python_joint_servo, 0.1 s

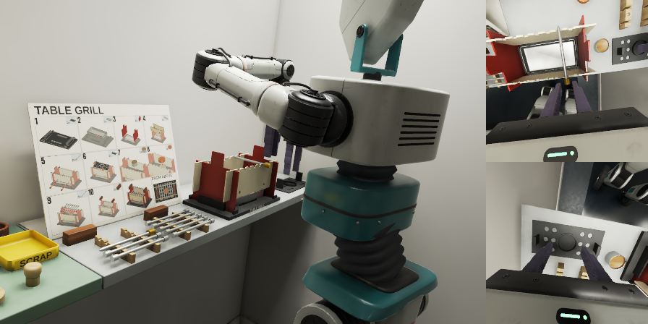R joints 98 45 -105 76 98 -82 12, 548 -317 65, 0 0 -100, -30 95 0, 73. L joints 103 7 -87 90 103 -95 -80, 403 -38 178, 1 0 -100, 28 -96 0, 28. Torso joints 392. Base. Camera -436 818 397, 73 -65 -21, -64 -76 12
right.servo_j([1.707, 0.790, -1.835, 1.330, 1.706, -1.433, 0.214])
right.gripper.move(0.073)
left.servo_j([1.801, 0.116, -1.515, 1.569, 1.794, -1.650, -1.390])
left.gripper.move(0.028)
torso.move(0.392)
base.move(0.000, 0.000, 0.000)

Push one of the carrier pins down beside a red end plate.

right.servo_j([1.706, 0.789, -1.835, 1.330, 1.706, -1.432, 0.214])
left.servo_j([1.796, 0.116, -1.513, 1.565, 1.793, -1.653, -1.392])
base.move(0.000, 0.000, -0.001)
